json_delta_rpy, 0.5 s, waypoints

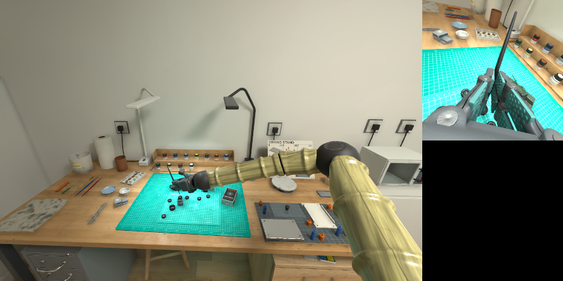R 889 48 91, 64 57 -51, 67 -74 1, 7. Base. Camera 142 -15 645, 91 -15 -38, -16 -99 0

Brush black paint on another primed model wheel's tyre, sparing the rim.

{"arm": {"position": {"x": -1.1, "y": 1.0, "z": -4.5}, "rotation": {"roll": -0.2, "pitch": 0.2, "yaw": 0.0}, "grip": 0.00}, "base": {"forward": 0.4, "left": 0.0, "turn_left": 0.0}}
